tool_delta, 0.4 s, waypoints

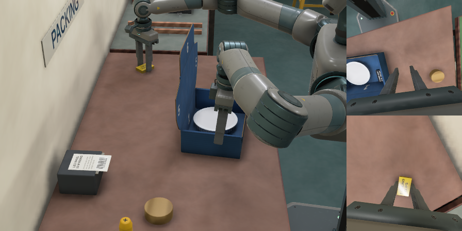R -120 1025 1974, 0 100 0, -69 0 72, 41. L 132 878 1265, -8 100 2, -20 0 -98, 40. Base. Camera 1041, 0 54 84, 100 0 0

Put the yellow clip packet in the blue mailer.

R499499466500500500498 B500500500
